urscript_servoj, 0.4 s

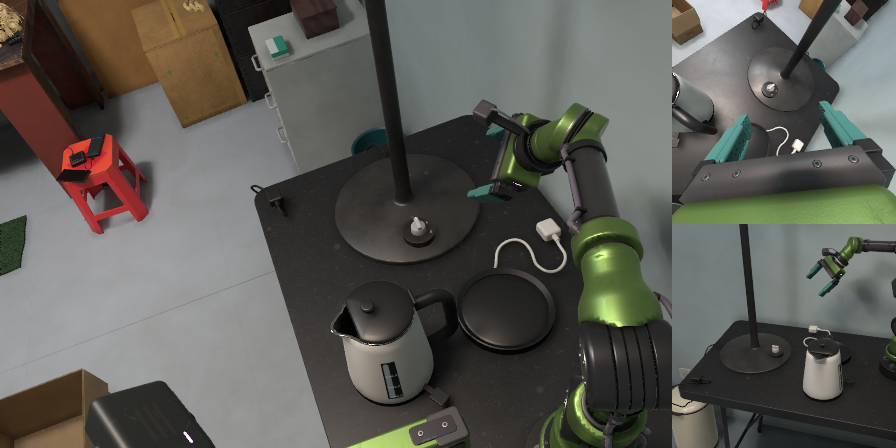R joints 41 -20 17 118 25 61 69, 368 -29 338, 66 19 -73, 65 -64 42, 94. Camera -231 280 1012, 66 -6 -75, -30 -94 -19
servoj([0.7076, -0.3534, 0.2940, 2.0615, 0.4368, 1.0648, 1.2074])
rq_move(0)

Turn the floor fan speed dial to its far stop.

servoj([0.6558, -0.2127, 0.4233, 1.9981, 0.2487, 0.9343, 1.0784])
